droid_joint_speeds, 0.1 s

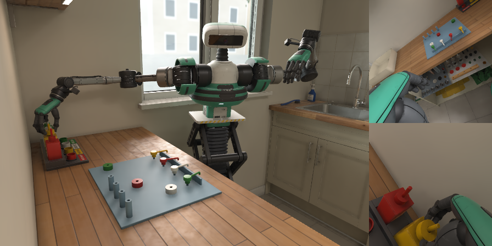R joints 103 121 -94 69 87 -55 -6, 165 -832 130, -1 -1 -100, 68 -74 0, 31, tips 14 24 124, 24 71 125, 6 70 125, -10 40 61, -21 40 55. L joints 113 91 -70 129 127 -84 -15, 298 236 337, 0 0 -100, -46 89 0, 96, tips 15 12 123, 21 -106 124, 4 -106 125, -13 -107 122, -28 -104 102. Torso joints 299. Base. Camera 1294 -510 438, -94 23 -26, 24 97 0

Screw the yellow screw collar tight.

[-0.02, -0.07, -0.05, 0.41, -1.41, -0.50, 2.56, 0.83, 0.000, 0.000, 0.000, 0.000, 0.000, 0.000, 0.000, 0.000, 0.000, 0.000, 0.000, -0.010, -0.005, -0.002, -0.014, -0.02, 0.02, -0.02, 0.03, -0.01, 0.02, -0.01, 0.00, 0.000, 0.000, 0.000, 0.000, 0.000, 0.000, 0.000, 0.000, 0.000, 0.000, 0.000, 0.000, 0.000, 0.000, 0.000, 0.011, 0.000, 0.000, 0.00]
